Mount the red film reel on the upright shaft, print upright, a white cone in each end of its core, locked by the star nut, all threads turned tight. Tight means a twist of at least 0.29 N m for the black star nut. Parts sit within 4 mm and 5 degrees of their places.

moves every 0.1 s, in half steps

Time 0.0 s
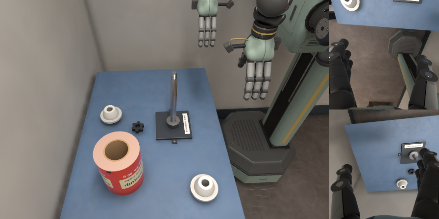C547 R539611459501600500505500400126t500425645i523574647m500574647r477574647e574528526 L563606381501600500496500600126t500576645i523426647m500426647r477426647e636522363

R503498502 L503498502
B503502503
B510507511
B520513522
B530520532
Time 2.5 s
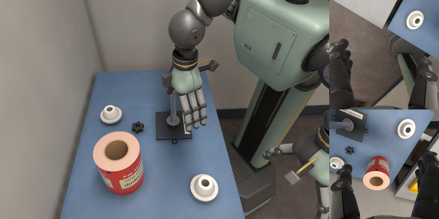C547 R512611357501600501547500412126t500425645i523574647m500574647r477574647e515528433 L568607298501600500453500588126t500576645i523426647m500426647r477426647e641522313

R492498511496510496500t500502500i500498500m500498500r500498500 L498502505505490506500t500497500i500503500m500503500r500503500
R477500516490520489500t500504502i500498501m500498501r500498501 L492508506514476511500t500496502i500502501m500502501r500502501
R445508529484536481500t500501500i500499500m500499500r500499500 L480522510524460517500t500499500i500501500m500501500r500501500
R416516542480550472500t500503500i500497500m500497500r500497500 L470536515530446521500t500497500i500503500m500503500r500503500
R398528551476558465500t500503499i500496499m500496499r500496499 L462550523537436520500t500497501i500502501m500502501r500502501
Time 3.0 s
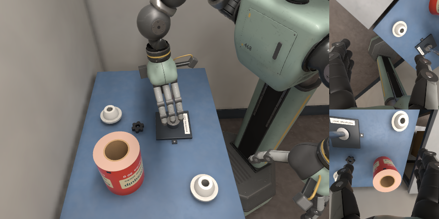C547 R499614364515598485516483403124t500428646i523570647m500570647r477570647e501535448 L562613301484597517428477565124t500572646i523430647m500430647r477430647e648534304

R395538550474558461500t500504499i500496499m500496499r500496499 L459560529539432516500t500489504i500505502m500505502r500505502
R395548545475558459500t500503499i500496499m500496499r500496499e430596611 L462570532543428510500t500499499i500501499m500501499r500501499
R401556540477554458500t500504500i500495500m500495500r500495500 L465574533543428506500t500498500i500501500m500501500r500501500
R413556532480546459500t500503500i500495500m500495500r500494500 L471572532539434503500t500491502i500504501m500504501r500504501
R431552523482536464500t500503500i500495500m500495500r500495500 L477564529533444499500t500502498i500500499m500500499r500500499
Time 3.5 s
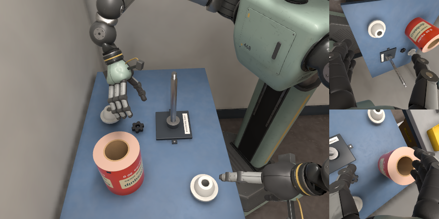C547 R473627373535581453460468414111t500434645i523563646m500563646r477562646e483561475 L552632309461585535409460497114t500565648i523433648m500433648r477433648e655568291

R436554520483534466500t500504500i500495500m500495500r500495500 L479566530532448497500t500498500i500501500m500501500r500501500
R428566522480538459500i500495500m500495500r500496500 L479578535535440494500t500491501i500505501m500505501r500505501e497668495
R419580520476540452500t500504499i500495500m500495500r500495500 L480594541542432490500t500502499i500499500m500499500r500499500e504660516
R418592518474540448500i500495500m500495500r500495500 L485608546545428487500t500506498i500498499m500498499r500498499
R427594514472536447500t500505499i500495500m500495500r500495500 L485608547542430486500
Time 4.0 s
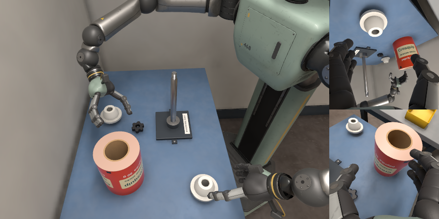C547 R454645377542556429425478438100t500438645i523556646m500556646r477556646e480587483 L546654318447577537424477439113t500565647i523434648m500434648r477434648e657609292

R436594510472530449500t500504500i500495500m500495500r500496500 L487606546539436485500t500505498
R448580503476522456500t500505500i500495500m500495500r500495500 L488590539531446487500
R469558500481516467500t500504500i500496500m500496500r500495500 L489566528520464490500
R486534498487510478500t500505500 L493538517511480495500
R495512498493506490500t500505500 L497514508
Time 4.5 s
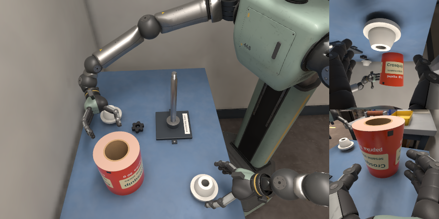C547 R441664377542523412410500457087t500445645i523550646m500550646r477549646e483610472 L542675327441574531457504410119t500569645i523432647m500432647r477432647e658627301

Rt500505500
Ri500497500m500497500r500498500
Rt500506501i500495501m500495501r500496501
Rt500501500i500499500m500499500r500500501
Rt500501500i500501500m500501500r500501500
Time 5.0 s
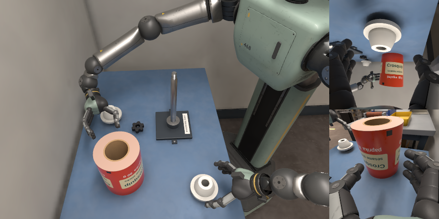C547 R441664377541523412410499457079t500450645i523547647m500547647r477547647e483611472 L542676327441574531457503410120t500569645i523432647m500432647r477432647e658628302

R504496503 L503496501
hold
R504496503
hold
hold
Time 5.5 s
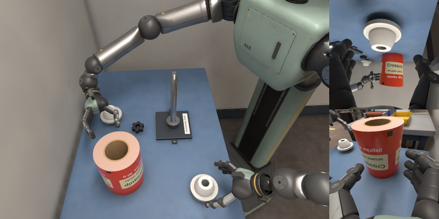C547 R441663377541523412410499457081t500450645i523548646m500548646r477548647e483611473 L542675327441574531457503410120t500569645i523432647m500432647r477432647e659627302

L501504502
L495528509500502500500
L489554514500504500500t500499500i500501500m500501500r500501500
L486566516500504500500t500496501
L486566516498504501500t500492502i500503501m500503501r500503501
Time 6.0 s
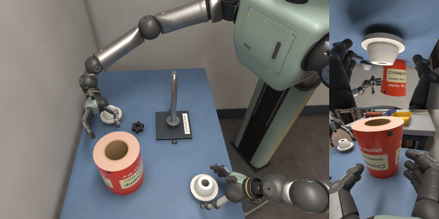C547 R441663377541523412410499457081t500450645i523548646m500548646r477548647e483611473 L540685329442574533455504411117t500568645i523433647m500433647r477433647e656633304

L486550516t500499500i500502500m500502500r500502500
L485530514t500497501
L490512507t500491502i500504501m500504501r500504501
Lt500502499i500499499m500499499r500499499
Lt500499500i500502500m500501500r500501500
Lt500496500i500505501m500503500r500503500
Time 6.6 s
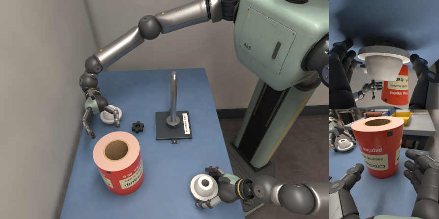C547 R441663377541523412410499457081t500450645i523548646m500548646r477548647e483611472 L537693332442574533454503411110t500563646i523434647m500436647r477436647e653639307

Lt500486502i500510502m500508502r500508502
Lt500478502i500514503m500512502r500512502
Lt500481500i500514502m500511501r500511501
Lt500486499i500513501m500509500
Li500512501m500513501r500505500
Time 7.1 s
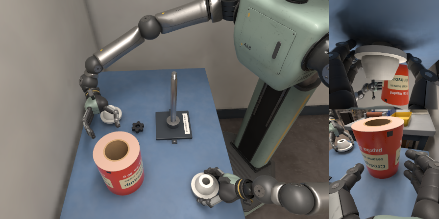C547 R442663377541523412410499457081t500450645i523548646m500548646r477548647e483611472 L537693332442574534454504412092t500549648i523440648m500440648r477448649e653639307

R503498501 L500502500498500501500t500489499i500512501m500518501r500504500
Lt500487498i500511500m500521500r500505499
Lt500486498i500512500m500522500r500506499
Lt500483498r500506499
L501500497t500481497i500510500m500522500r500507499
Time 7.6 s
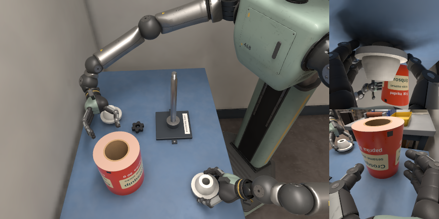C547 R442663377541523412410499457081t500450645i523548646m500548646r477548647e483611473 L537693332442574534454505412091t500550646i523446647m500441647r477451648e653639307

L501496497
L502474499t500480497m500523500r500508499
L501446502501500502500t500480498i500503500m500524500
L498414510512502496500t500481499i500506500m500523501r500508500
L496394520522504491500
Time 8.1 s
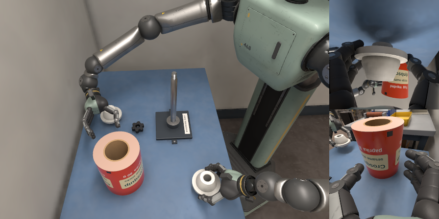C547 R442663377541523412410499457081t500450645i523548646m500548646r477548647e483611473 L537683333443574536453508412091t500550645i523454647m500441646r477451647e651635303

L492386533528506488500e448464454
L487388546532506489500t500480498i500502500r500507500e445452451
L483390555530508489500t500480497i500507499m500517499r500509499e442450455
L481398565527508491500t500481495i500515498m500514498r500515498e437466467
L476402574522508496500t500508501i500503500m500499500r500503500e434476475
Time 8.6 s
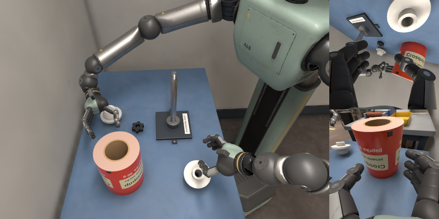C547 R442663377541523412410499457081t500450645i523548646m500548646r477548647e483611473 L533654346453567557451534420044t500527643i523464646m500465646r477464646e637624292

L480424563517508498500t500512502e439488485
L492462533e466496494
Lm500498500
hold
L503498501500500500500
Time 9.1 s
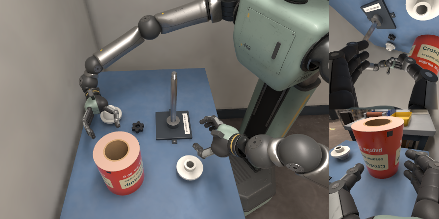C547 R442663377541523412410499457081t500450645i523548646m500548646r477548647e483611473 L530644354455563564449541424058t500539645i523462647m500462647r477463647e630622290

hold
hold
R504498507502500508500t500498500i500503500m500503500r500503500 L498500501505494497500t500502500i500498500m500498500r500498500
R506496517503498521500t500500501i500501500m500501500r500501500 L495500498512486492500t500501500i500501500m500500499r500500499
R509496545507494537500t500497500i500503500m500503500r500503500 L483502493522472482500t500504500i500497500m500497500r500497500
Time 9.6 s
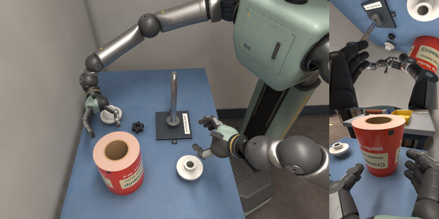C547 R442663379540527413410493457083t500449645i523550646m500550646r477550647e483610477 L529644354454561564454545424060t500540645i523462647m500462647r477462647e630622290

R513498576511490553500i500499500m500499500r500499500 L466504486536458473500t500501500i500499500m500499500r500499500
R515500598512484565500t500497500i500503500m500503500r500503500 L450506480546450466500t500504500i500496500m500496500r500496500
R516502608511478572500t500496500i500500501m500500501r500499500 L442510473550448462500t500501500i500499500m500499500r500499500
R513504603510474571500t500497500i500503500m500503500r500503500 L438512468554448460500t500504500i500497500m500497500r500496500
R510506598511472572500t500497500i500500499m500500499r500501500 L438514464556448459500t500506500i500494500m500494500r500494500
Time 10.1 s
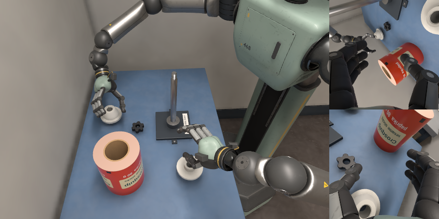C547 R445665404527556422436450442088t500445645i523551647m500551647r477551647e486596505 L515646347444551565508582443066t500542645i523459647m500459647r477459647e626630294

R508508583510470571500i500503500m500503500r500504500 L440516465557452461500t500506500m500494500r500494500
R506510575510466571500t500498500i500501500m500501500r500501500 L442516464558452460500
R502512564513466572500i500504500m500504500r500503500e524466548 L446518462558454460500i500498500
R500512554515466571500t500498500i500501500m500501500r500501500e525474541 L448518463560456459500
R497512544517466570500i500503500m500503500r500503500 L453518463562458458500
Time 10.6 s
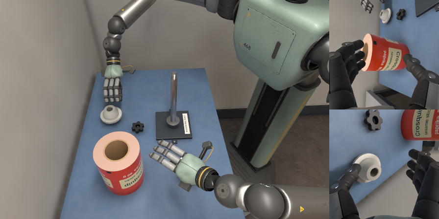C547 R445668423503575434499434425093t500443645i523554647m500554647r477554647e494587522 L499651337433540563555583505077t500548645i523454647m500454647r477454647e619639300

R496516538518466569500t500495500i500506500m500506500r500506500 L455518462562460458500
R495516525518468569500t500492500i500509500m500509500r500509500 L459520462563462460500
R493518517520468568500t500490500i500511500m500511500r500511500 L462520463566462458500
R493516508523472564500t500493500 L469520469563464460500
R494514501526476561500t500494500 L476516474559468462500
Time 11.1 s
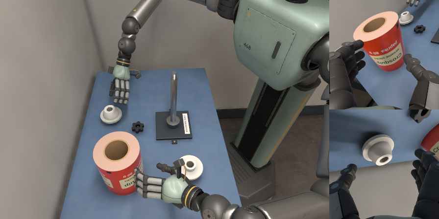C547 R442673430474579444552463423112t500435645i523565647m500565647r477565647e500587529 L488656328426532559567541561077t500548645i523453647m500453647r477454647e611646306

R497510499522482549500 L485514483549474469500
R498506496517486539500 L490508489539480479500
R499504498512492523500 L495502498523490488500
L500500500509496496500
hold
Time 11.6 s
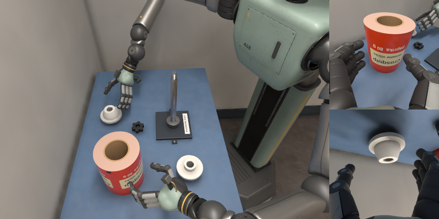C547 R441676430454575452570497428119t500430645i523567647m500567647r477567647e500589529 L484659325423528557559501580077t500548645i523453647m500453647r477454647e608649310

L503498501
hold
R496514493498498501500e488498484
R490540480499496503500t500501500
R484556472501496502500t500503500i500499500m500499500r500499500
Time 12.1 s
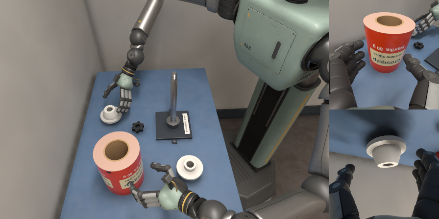C547 R439681427454574451571497429119t500431645i523567647m500567647r477567647e497589526 L485659325422528556559501581077t500548645i523453647m500453647r477454647e608649310

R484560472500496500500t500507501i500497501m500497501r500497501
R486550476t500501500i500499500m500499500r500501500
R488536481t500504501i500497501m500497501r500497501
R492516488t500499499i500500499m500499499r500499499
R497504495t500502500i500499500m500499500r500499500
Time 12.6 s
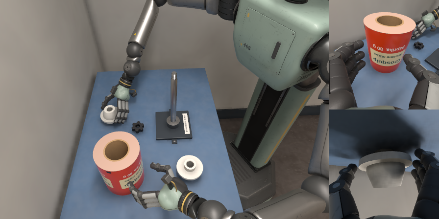C547 R435692421455574450572497430112t500435646i523565647m500564647r477565647e491594516 L484659325422528556559501581077t500548645i523453647m500453647r477454647e609649310

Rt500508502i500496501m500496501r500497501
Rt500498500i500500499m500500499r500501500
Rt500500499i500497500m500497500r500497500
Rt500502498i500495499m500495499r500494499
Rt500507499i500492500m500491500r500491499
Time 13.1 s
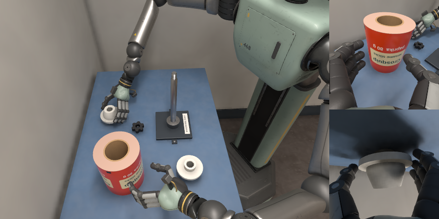C547 R435692421455574450572497430104t500438645i523560647m500559647r477560647e491594516 L484659325422528556559501581077t500548645i523453647m500453647r477454647e609649310

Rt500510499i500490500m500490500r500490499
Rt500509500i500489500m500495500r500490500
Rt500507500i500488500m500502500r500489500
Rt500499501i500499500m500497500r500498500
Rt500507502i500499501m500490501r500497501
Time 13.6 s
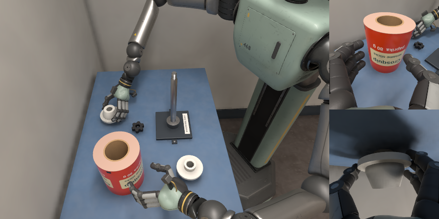C547 R435692421455574450572497430095t500444645i523548647m500556646r477547647e491594516 L484659325422528556559501581077t500548645i523453647m500453647r477454647e609649310

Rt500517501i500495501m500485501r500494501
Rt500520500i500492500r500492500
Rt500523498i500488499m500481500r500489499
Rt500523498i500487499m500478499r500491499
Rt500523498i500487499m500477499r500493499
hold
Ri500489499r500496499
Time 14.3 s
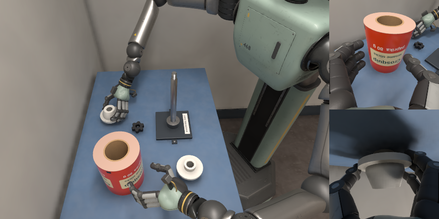C547 R435692421455574450572497430091t500446645i523546647m500555646r477538646e491594516 L484659325422528556559501581077t500548645i523453647m500453647r477454647e609649310

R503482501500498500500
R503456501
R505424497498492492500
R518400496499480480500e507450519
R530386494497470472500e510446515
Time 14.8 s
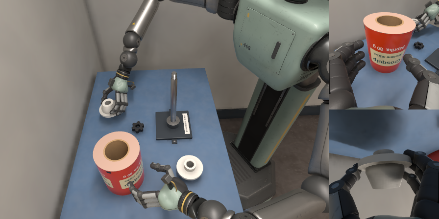C547 R437678421464576447577492436091t500446645i523545646m500555646r477538646e493588521 L484659325422528556559501581077t500548645i523453647m500453647r477454647e609649310

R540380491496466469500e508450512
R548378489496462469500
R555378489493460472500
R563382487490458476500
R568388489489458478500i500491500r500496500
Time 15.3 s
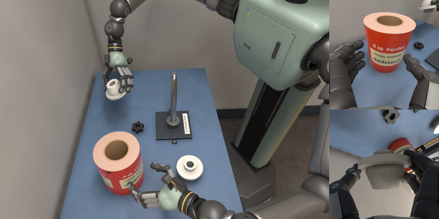C547 R449650419501578437588470463090t500446645i523544646m500555646r477538646e496577523 L484659325422528556559501581077t500548645i523453647m500453647r477454647e609649310

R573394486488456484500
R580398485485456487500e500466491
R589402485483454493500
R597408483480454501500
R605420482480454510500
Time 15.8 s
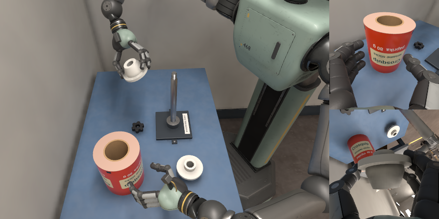C547 R471623415535568435591458505090t500446645i523544646m500555646r477538646e497570523 L484659325422528556559501581077t500548645i523453647m500453647r477454647e609649310

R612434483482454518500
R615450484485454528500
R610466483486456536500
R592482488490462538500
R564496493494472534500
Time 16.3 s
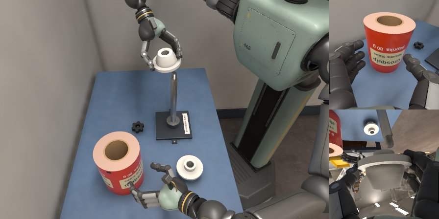C547 R502609410543571443586488549090t500447645i523545646m500555646r477538646e499566525 L485659325422528556559501581077t500548645i523453647m500453647r477454647e608649310

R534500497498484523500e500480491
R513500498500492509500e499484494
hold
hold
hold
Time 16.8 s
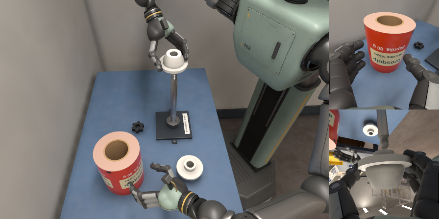C547 R506610410540574446583497556090t500447645i523545646m500555646r477538647e499564524 L484659325422528556559501581077t500548645i523453647m500453647r477454647e608649310

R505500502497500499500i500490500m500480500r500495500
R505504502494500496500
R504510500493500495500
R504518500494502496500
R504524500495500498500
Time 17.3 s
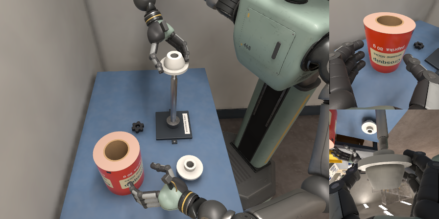C547 R507612409541571443583497556091t500447645i523544646m500555646r477538647e500567526 L484659325422528556559501581077t500548645i523453647m500453647r477454647e608649310

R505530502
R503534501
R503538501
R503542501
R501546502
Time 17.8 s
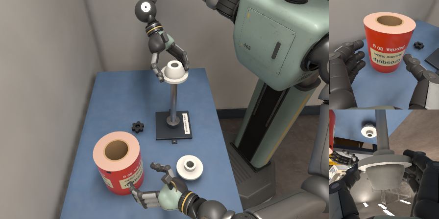C547 R507623409542570442582497557091t500447645i523543646m500555646r477539647e499571526 L484659325422528556559501581077t500548645i523453647m500453647r477454647e608649310

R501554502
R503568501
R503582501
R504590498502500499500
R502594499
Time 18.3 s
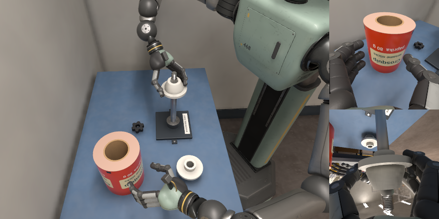C547 R507643410543570442582497557091t500447645i523543646m500555646r477539647e497578524 L484659325422528556559501581077t500548645i523453647m500453647r477454647e608649310

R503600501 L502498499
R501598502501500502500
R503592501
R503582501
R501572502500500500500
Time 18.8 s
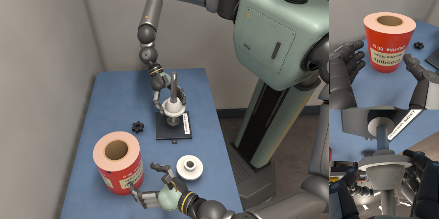C547 R507667409543570443582496557091t500447645i523543646m500555646r477539647e493587519 L484659325422528556559501581077t500548645i523453647m500453647r477454647e608649310

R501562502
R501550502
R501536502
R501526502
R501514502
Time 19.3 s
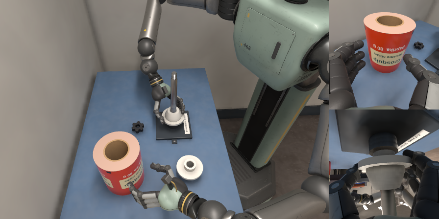C547 R507681409543569442582496557091t500447645i523543646m500555646r477539647e491592516 L484659325422528556559501581077t500548645i523453647m500453647r477454647e608649310

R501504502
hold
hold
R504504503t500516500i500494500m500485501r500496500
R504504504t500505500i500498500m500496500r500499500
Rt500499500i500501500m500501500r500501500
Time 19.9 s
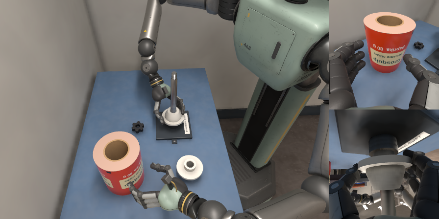C547 R507682410543569442582497557092t500446645i523544647m500556646r477539647e491593516 L484659325422528556559501581077t500548645i523453647m500453647r477454647e608649310

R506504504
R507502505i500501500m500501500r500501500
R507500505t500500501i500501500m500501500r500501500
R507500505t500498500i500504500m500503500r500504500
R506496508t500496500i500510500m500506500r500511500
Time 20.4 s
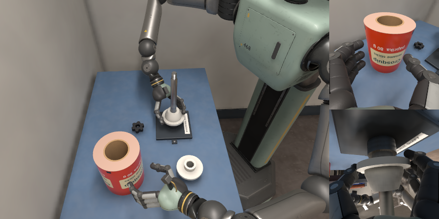C547 R508682410543570442582497557100t500441645i523546647m500559646r477542647e491593517 L484659325422528556559501581077t500548645i523453647m500453647r477454647e608649310

R495480518t500492500i500513500m500508501r500519499
R482462531501500497500t500491500i500514500m500510501r500519499
R470448544502508490500t500491500i500513500m500506502r500515500 L501502502497500499500
R466448548504520480500t500493500i500511500m500508500r500511500 L500506504
R471464541508540462500t500497500 L497506504
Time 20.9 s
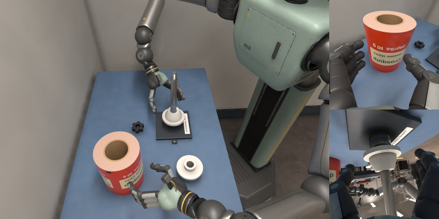C547 R501672420544566439587486548124t500430645i523566647m500572647r477566647e497589526 L484660325423529556559502581077t500548645i523453647m500453647r477454647e608649310

R478484531511554445500t500503501i500499500m500499500r500499500 L496510504498502501500
R477498516513560436500t500503500i500498500m500497500r500498500 L496510504
R472502503514560433500t500505500i500499500m500499500r500499500 L497510504497500499500
R467504492515556430500i500498500m500498500r500497500e499516498 L497510504
R460506482516554428500t500503500i500496500m500494500r500495500e488516486 L497512504
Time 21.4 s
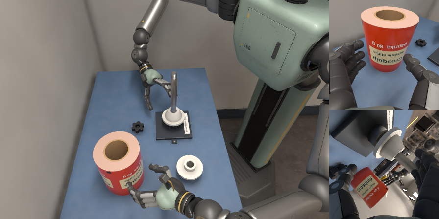C547 R494671422542550425576435500118t500435645i523565647m500571647r477565647e503593532 L483663326423530556560503580077t500548645i523453647m500453647r477454647e607650311

R454506469517550427500t500502500m500491500 L499512503
R447506460518548424500t500502500i500496500m500490500r500496500 L499512503498500501500
R441506449518546424500t500502500i500496500m500497500r500496500 L499512503
R437506440519544421500t500503500i500496500m500497500r500495500 L498510501500500500500
R429506428519540417500i500496500m500496500r500495500 L498510501
